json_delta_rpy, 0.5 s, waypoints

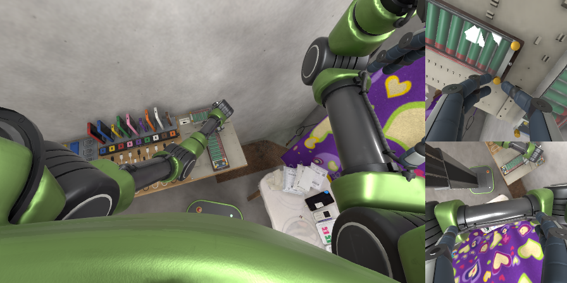R 271 -207 1622, 0 0 -100, 100 0 0, 126, tips 0 -75 146, 12 74 147, -12 74 147. L 584 72 903, -10 -8 -99, 70 70 -13, 16, tips 0 17 146, 12 -16 147, -12 -15 146. Base. Head 10 66. Camera 94 10 1814, 40 7 -91, 17 -99 0

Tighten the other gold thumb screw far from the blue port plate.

{"right": {"position": {"x": 0.2, "y": 0.0, "z": 0.0}, "index": {"index_x": 0.0, "index_y": -0.1, "index_z": 0.0}, "middle": {"middle_x": 0.0, "middle_y": -0.1, "middle_z": 0.0}}, "left": {"position": {"x": 0.1, "y": 0.4, "z": -4.9}, "rotation": {"roll": 0.5, "pitch": 0.0, "yaw": 0.0}, "grip": 0.09, "thumb": {"thumb_x": 0.0, "thumb_y": -3.0, "thumb_z": 0.0}, "index": {"index_x": 0.0, "index_y": 2.0, "index_z": 0.0}, "middle": {"middle_x": 0.0, "middle_y": 2.0, "middle_z": 0.0}}, "base": {"forward": 0.3, "left": 0.0, "turn_left": 0.0}, "head": {"pan": -0.1, "tilt": -0.1}}
